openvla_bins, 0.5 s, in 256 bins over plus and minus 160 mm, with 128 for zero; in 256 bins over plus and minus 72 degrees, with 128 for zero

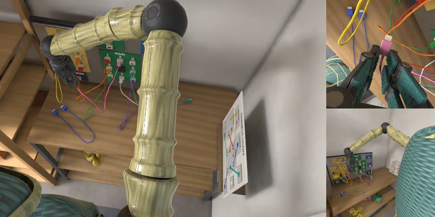R -411 -123 1089, -6 43 90, 85 -45 27, 15. Camera 1954, 8 -52 -85

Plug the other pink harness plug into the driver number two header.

116 51 94 127 152 183 0
